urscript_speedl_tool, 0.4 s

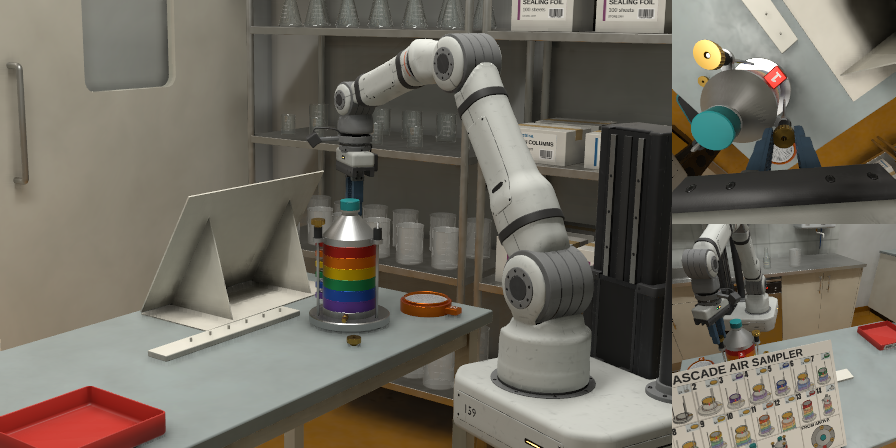R 39 400 2075, 0 100 -1, -30 0 96, 25. Base. Camera 621, 0 20 98, 100 0 0

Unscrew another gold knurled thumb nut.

speedl(in_tool([-0.001, 0.002, 0.000, -0.01, 0.01, -2.24]), a=5)
rq_move(218)
set_base([0.000, 0.000, 0.000])
